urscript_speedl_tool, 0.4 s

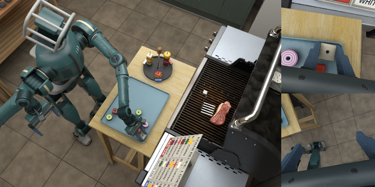R -446 1168 484, 24 96 -17, -56 -1 -83, 110. L 8 1422 517, 48 82 -32, -56 0 -83, 32. Base. Camera 1453, 0 87 49, 100 0 0

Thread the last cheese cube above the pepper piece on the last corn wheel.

speedl(in_tool([0.000, 0.000, 0.000, 0.00, 0.00, 0.00]), a=5) # right
rq_move(0) # right
speedl(in_tool([0.007, 0.000, -0.009, 0.00, 0.00, 0.00]), a=5) # left
rq_move(194) # left
set_base([0.000, 0.000, 0.000])
